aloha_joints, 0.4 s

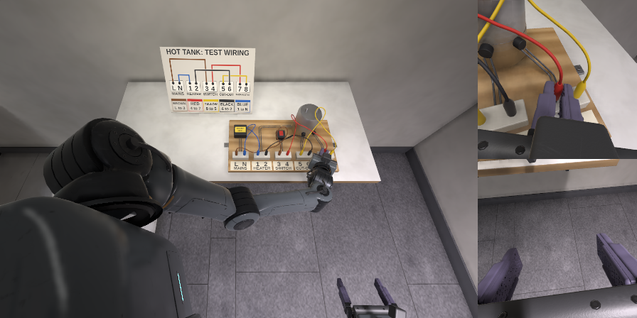R joints 34 48 -60 100 -35 -7 -143, 494 -101 991, 33 68 -65, 94 -32 14, 94. L joints 28 -10 5 45 47 -7 5, 665 348 914, 62 64 -45, 72 -70 0, 10. Torso joints 586. Base. Head 71 63. Camera 181 60 1699, 15 43 -89, 95 -33 0
[0.484, -0.179, 0.083, 0.791, 0.812, -0.122, 0.087, 0.11, 0.600, 0.846, -1.052, 1.752, -0.619, -0.117, -2.496, 1.00, 0.586, 0.000, 0.000, 0.000, 1.238, 1.099]

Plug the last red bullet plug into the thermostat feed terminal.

[0.505, -0.177, 0.098, 0.712, 0.799, -0.077, 0.124, 0.00, 0.599, 0.846, -1.052, 1.753, -0.619, -0.117, -2.496, 1.00, 0.586, 0.000, 0.000, 0.000, 1.236, 1.099]
